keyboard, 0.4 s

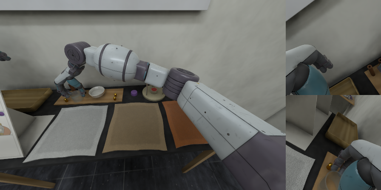R -386 361 406, 0 100 1, -100 0 -1, 62, tips 21 17 153, 30 102 155, 6 98 155. L -597 152 346, 0 100 0, 9 0 -100, 119, tips 21 13 152, 30 -130 154, 6 -130 154. Base. Head -5 42. Camera 411, 0 67 74, 100 0 0

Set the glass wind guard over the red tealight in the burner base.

R> x13 thumb 0 4 0 index 0 -5 0 middle 0 -7 0
